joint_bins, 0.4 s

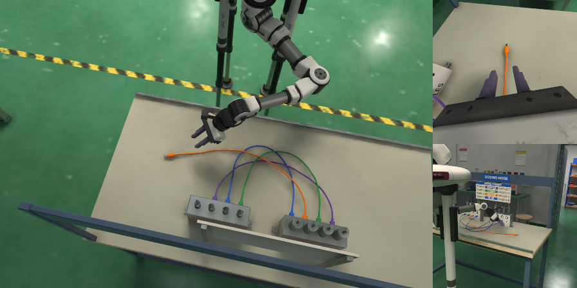R joints -56 80 83 113 92 53 5, 779 -143 955, 36 -64 -68, -87 -50 1, 34. Torso joints 624. Base. Camera 1308 27 2149, -40 -7 -91, -19 98 1

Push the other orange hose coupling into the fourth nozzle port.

161 121 127 89 106 131 177 79 128 128 128 128
